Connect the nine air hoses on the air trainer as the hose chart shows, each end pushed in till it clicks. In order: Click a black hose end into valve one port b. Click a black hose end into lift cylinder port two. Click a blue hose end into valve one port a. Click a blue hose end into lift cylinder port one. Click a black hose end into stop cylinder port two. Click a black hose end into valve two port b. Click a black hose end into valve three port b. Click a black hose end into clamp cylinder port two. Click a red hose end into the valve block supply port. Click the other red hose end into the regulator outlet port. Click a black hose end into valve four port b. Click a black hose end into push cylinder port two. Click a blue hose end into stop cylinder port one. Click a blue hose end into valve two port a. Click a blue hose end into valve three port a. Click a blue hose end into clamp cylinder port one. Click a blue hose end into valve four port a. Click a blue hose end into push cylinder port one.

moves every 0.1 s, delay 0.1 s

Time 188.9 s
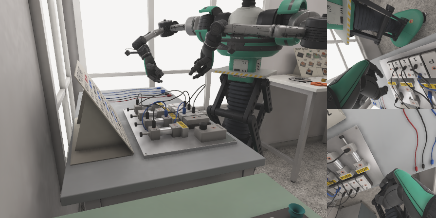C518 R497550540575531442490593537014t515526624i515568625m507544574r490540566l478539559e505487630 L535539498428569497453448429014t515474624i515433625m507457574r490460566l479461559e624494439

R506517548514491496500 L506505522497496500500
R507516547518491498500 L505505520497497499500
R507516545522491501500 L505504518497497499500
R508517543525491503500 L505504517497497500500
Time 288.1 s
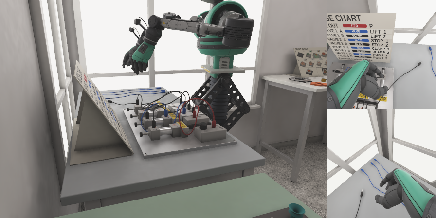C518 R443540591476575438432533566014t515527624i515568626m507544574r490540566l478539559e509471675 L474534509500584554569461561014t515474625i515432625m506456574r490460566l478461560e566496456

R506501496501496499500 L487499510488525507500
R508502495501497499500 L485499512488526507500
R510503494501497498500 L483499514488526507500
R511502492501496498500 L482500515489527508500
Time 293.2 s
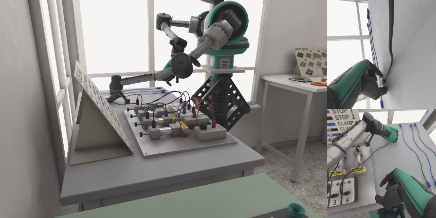C518 R513557545532582452414546521014t515527624i515568626m507544574r490540566l478539559e498476638 L424585556431564535455502410014t513473624i515432625m506456574r490460566l478461560e522531509

L501503499t503501500
L502501499
L503501498t504501500
L504502498
L503504498t503500500
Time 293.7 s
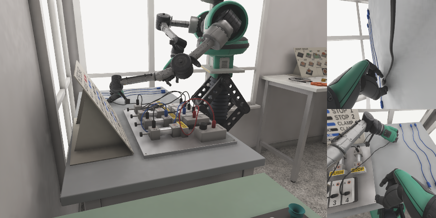C518 R513557545532582452414546521014t515527624i515568626m507544574r490540566l478539559e498476638 L424585556432564535455501410015t514474624i515432625m506456574r490460566l478461560e523531508

L502506499i500501500
L501506499
L501506499t504499500
hold
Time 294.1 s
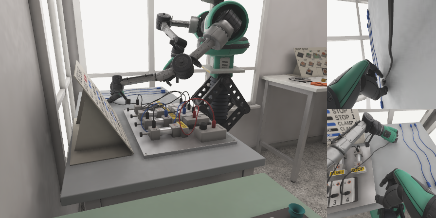C518 R513557545532582452414546521014t515527624i515568626m507544574r490540566l478539559e498476638 L425585556431563535456501410015t514474624i515433625m506456574r490460566l478461560e523531508

Li501501500
Lt503497500i501503500
Lt502495500i501505500
hold
Lt501495500i501506500
Lt501496500i501507500
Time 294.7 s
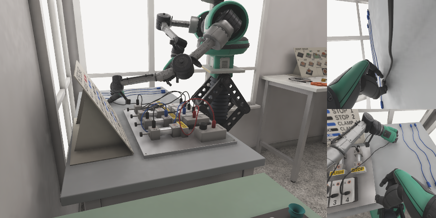C518 R513557545532582452414546521014t515527624i515568626m507544574r490540566l478539559e498476638 L425585556431563535455502411010t514471624i515434626m506456574r490460566l478461560e523532508

Lt501496500i501507499
Lt501496500i501509499
Lt501496500i501510499
Lt501496500
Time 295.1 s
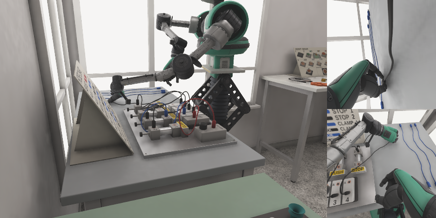C518 R513557545532582452414546521014t515527624i515568626m507544574r490540566l478539559e498476638 L425585556432563536455502411005t514467624i515437627m506456574r490460566l478461560e523532509

Lt501496500i502511499
Lt501495500i502512498
Lt501498499i502510497
Lt501494497i502514495m500500498r500500499l501500499
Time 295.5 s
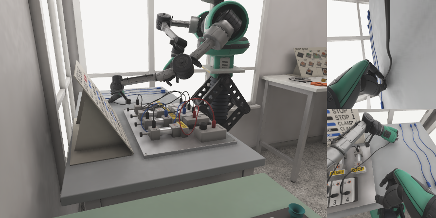C518 R513557545532582452414546521014t515527624i515568626m507544574r490540566l478539559e498476638 L425585556432563536455502411002t514464625i515439628m506456574r490460566l478461560e523532508

Lt502489496i503519494m500500497r500500497l501500497
Lt501488496i503520493m500500497
Lm500500497r500500497l501500497
Lm500500497r500500497l501500497
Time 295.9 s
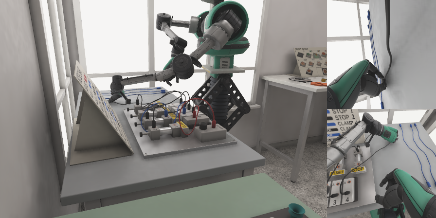C518 R513557545532582452414546521014t515527624i515568626m507544574r490540566l478539559e498476638 L425585557432563536455502411000t515463624i515439627m506456571r490460563l479461557e523532509

Lm500500497
Lm500500497r500500497l500500498
Lm500500497r500500497l500500498
hold
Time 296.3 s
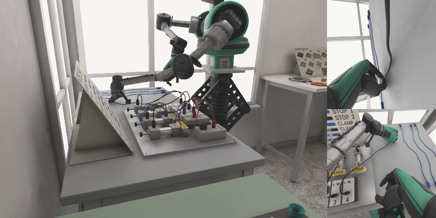C518 R513557545532582452414546521014t515527624i515568626m507544574r490540566l478539559e498476638 L425585557432563536455502411000t515463624i515440627m506456567r490460559l479461554e523532509

Lm500500497r500499498l500499498
hold
hold
L501499496t501486495i504523491m500499498r499499499l500499499
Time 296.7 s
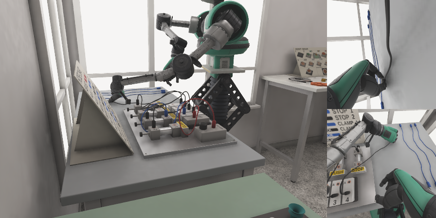C518 R513557545532582452414546521014t515527624i515568626m507544574r490540566l478539559e498476638 L425585557432563536455502411001t515463624i515440627m507456565r490459558l479460552e523532509

L501490495t501485495
L497475498499499499500r500499499l500499499
L492462502499499498500t501489497i503516495m500500499r500499499l500499499e494488489
L488453502499499497500t501493498i502511497e487480492
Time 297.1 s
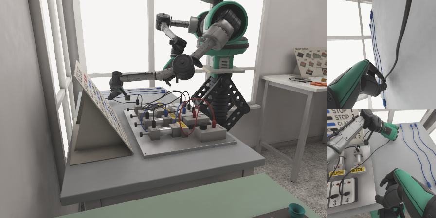C518 R512557545532582453414546521014t515527624i515568626m507544574r490540566l478539559e498476638 L424577555432565534456502410002t515465624i516442626m507455563r490458556l478458551e524530504

L486449499499498494500t501491497r500499500e483476495
L492450487499495489500
L502455475500492485500m500500501l500500501
L514464465502488482500t501489497
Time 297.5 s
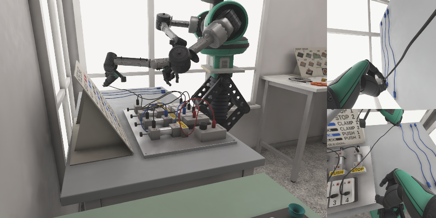C518 R512557545532582452414546521014t515527624i515568626m507544574r490540566l478539559e498476638 L421557551440575529463506407002t515466624i516442627m507455563r490458556l478458551e519521499

L523474460503486480500
L529482458504484478500t501488496i502513495l501500500
L531487459504483477500t501486496i502515495m500500499
L532491460505482477500t502484495i503517494
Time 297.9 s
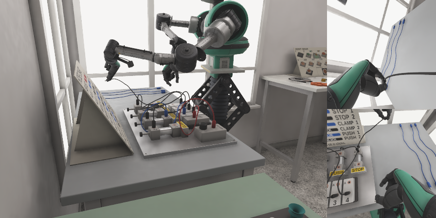C518 R513557545532582452414546521014t515527624i515568626m507544574r490540566l478539559e498476638 L433548534459589522488519403002t515465624i516442626m507455564r490458557l478458551e527520486

L532495461506482476500t502483494i503518493
L532498463506482476500t502481493i503520492r499499499e526493472
L531499464506482477500
L530501465506481477500t502483494
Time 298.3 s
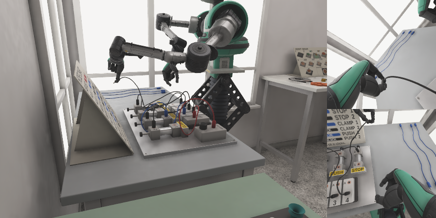C518 R513557545532582452414546521014t515527624i515568626m507544574r490540566l478539559e498476638 L448547518485596523521526406001t515465624i516442626m507455563r490457556l478458551e538517474

L529502466507481477500
L528504467507482477500
L528506468507482477500t502488496i503514495
L527508468507482477500t502492498i502510497
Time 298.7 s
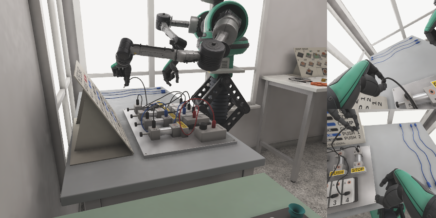C518 R513557545532582452414546521014t515527624i515568626m507544574r490540566l478539559e498476638 L460549505509594532553522418002t515465624i516442626m507455563r489457556l478458551e549514467

L526509469507482477500t502490497
L526511470507482477500t501490497m500500501
L525513471507482477500
L523516472507485481500
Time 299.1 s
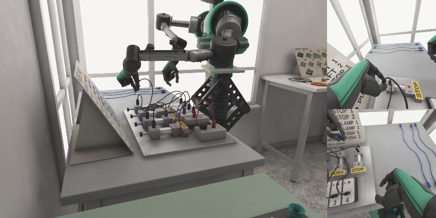C518 R513557545532582452414546521014t515527624i515568626m507544574r490540566l478539559e498476638 L472553492528584547578508438002t515465624i516442627m507455563r489457556l478458551e558510462

L521518475505489485500
L515519481503494491500
L509518487e502500500
L504515493
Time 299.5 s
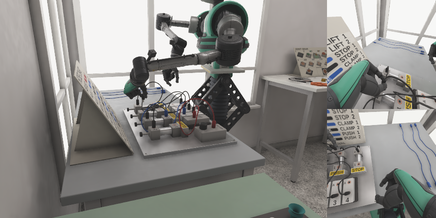C518 R513557545532582452414546521014t515527624i515568626m507544574r490540566l478539559e498476638 L479561484534576555585500447002t515465624i516442627m507455564r489457556l478458551e561510461

L500511496
L499507499
L499503500
L500501500
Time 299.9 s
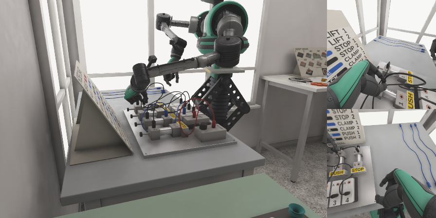C518 R513557545532582452414546521014t515527624i515568626m507544574r490540566l478539559e498476638 L479564483535576555584500447002t515465624i516442627m507455564r489457556l478458551e560511462

hold
hold
hold
hold
L499500503498499498500
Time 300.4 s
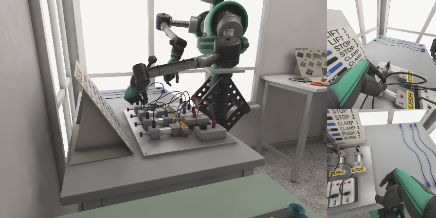C518 R513557545532582452414546521014t515527624i515568626m507544574r490540566l478539559e498476638 L479564483535577554584500446002t515465624i516442627m507455564r489457556l478458551e560511462

L499501506497499496500
L499505505498500497500
L499509502
L497507496t501492498i502512496r500500501
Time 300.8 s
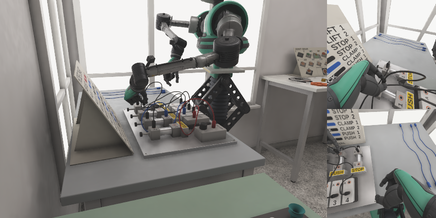C518 R513557545532582452414546521014t515527624i515568626m507544574r490540566l478539559e498476638 L478566485537577552585495447002t515465624i516442627m507455564r489457556l478458551e559512462

L494502492
L495500493
hold
L500500499
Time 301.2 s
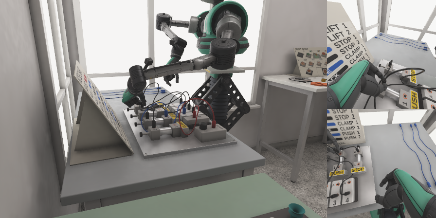C518 R513557545532582452414546521014t515527624i515568626m507544574r490540566l478539559e498476638 L476567482537577553585495447003t515466625i517442626m507455564r490457557l478458551e556513464

L500499500
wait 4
L500500500
L500502500500500499500
L500503500
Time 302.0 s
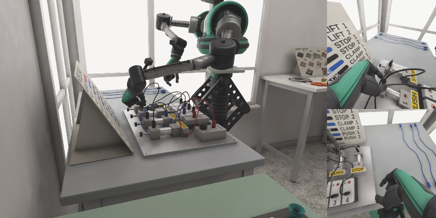C518 R513557545532582452414546521014t515527624i515568626m507544574r490540566l478539559e498476638 L476567482537576552585495447003t515466625i517442626m507455564r490457557l478458551e556514464

L499503500
L499502499
L500502500
hold
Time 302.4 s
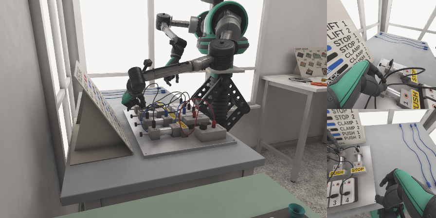C518 R513557545532582452414546521014t515527624i515568626m507544574r490540566l478539559e498476638 L476568482538576553585495447003t516466625i517442626m507455564r490457557l478458551e555514464

L500501500
L500501500
hold
hold
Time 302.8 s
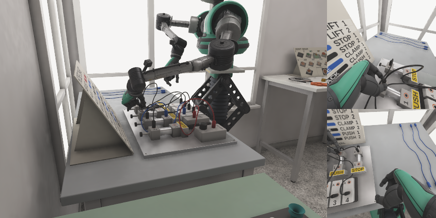C518 R513557545532582452414546521014t515527624i515568626m507544574r490540566l478539559e498476638 L476569482538576553585495447003t516466625i517442626m507455564r490457557l478458551e555514464

Lt500489497i501513496r500500499
Lt500487496i501515495m500500499
Lt501485495i502516494
Lt501483494i503518493
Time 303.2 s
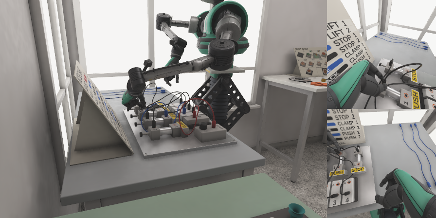C518 R513557545532582452414546521014t515527624i515568626m507544574r490540566l478539559e498476638 L476568482538576553585495447002t515466625i516443626m507455563r490457556l478458551e555514464

Lt501482494i503520492
Lt502481493i504520492
Lt502475490i505526488
L500502500499500499500t503472488i505529486
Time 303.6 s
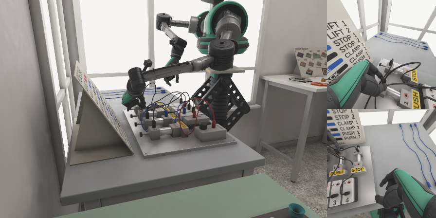C518 R513557545532582452414546521014t515527624i515568626m507544574r490540566l478539559e498476638 L476569482538576552585495447001t515465624i521443627m507455563r490457556l478458551e555514464

L499502501t502475490i499526487
L499503501500500499500t504473489i503529486
hold
L500504500
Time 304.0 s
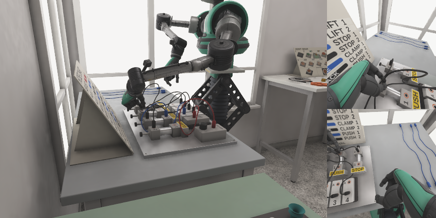C518 R513557545532582452414546521014t515527624i515568626m507544574r490540566l478539559e498476638 L476569482539576552585493447000t515464624i517446626m507455563r490457556l478458551e554515465

hold
L501505501
L501505501t503475490i504525488
Lt503474489i505526487
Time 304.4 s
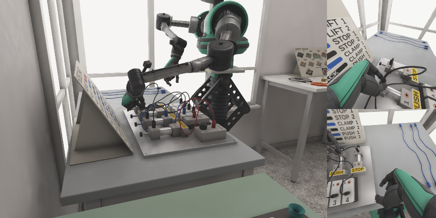C518 R513557545532582452414546521014t515527624i515568626m507544574r490540566l478539559e498476638 L476570482539576552585494447000t515464624i517445626m507455563r490457556l478458551e554515465

Lt503473488i505527486
hold
hold
hold
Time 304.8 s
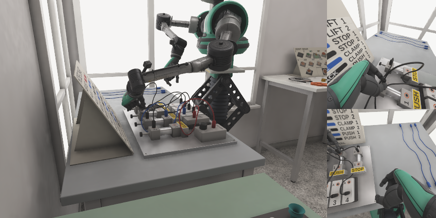C518 R513557545532582452414546521014t515527624i515568626m507544574r490540566l478539559e498476638 L476570482538576552585494447000t515465624i516445626m507455563r490457556l478458551e554515465

hold
hold
L501506500
L501508499t503471487i506530484
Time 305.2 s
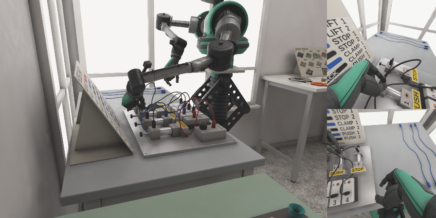C518 R513557545532582452414546521014t515527624i515568626m507544574r490540566l478539559e498476638 L476570482538576552585494447001t516465624i516444626m507455563r490457556l478458551e554515465

L502510499t503470487i506531484
L503511499
L503511500
L503512500
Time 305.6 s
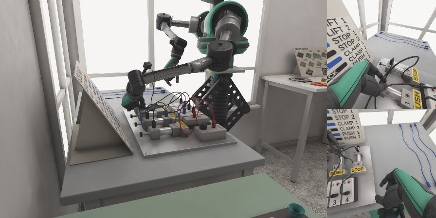C518 R513557545532582452414546521014t515527624i515568626m507544574r490540566l478539559e498476638 L476571482538576553585495447001t517466624i517444626m507455563r490457556l478458551e554516466

L503512499
L503510499
hold
hold
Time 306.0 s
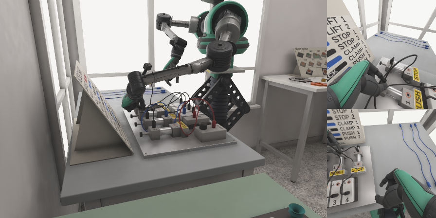C518 R513557545532582452414546521014t515527624i515568626m507544574r490540566l478539559e498476638 L476572482538576553585495447001t517466624i517444626m507455563r490457556l478458551e554516466

hold
L502506500
L502503500
L501500500
L500498500
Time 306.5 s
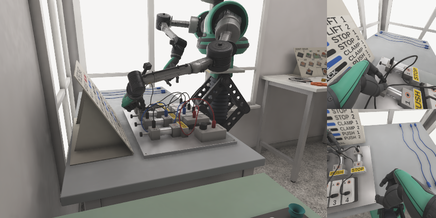C518 R513557545532582452414546521014t515527624i515568626m507544574r490540566l478539559e498476638 L476571482538576553585494447001t516466624i517444626m507455563r490457556l478458551e554516466

L500497500
Lt502472488i505529486
Lt502476491i504525489l500500499
Lt503473489i505528487
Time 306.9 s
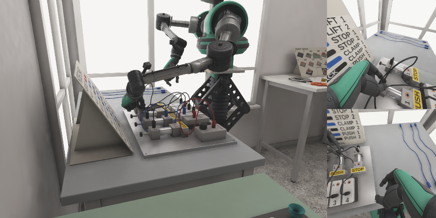C518 R513557545532582452414546521014t515527624i515568626m507544574r490540566l478539559e498476638 L476571482539576552585493447001t515466624i516443626m507455563r490457556l478458551e554516465

Lt504470487i506531484
Lt504469486i506532483
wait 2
L500499500t504472488i506529486m500500501l500500501
L500500500t502486495i503514494m500500502r500502504l501502502
Lt501502499i500496498m500501506r501504506l501503505
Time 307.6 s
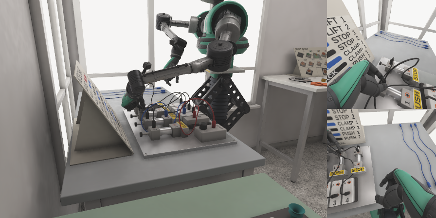C518 R513557545532582452414546521014t515527624i515568626m507544574r490540566l478539559e498476638 L476571482539576552585494447002t515466624i516443626m507455564r490458557l478459551e554516465

L500499499t500508500i499489499m500501506r500502505l501502508
L497493496t500508500i498489499r500500503
L494486492t500507500r500500502
L489475490t500502500i499497500m499500502r500500502
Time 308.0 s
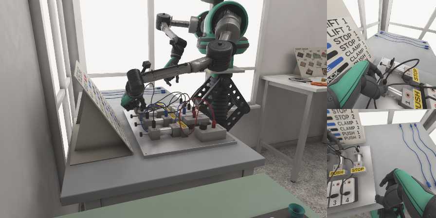C518 R513557545532582452414546521014t515527624i515568626m507544574r490540566l478539559e498476638 L475568480539576552585494447014t515474624i515432625m507456569r490460563l479461559e553515466

L485465492499501499500r500500502
L484458506497504495500i500501500m500500502r500500502
L486457523495506490500m500500502r500500502
L492463539492507487500m500500502
